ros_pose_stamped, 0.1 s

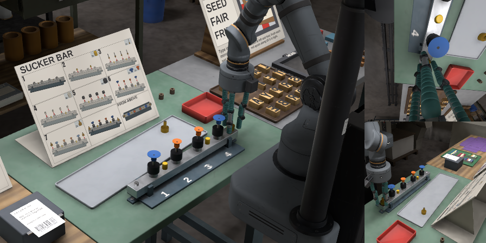R 438 -223 64, 0 0 -100, 56 83 0, 34. Camera -469 1065 1046, 55 -64 -53, -74 -67 5
pose: {position: {x: 0.4384, y: -0.2226, z: 0.0638}, orientation: {x: -0.292, y: -0.957, z: 0.000, w: 0.002}}
gripper: {position: 0.0343}

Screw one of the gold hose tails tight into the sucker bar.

pose: {position: {x: 0.4382, y: -0.2227, z: 0.0640}, orientation: {x: -0.291, y: -0.957, z: 0.000, w: 0.002}}
gripper: {position: 0.0154}
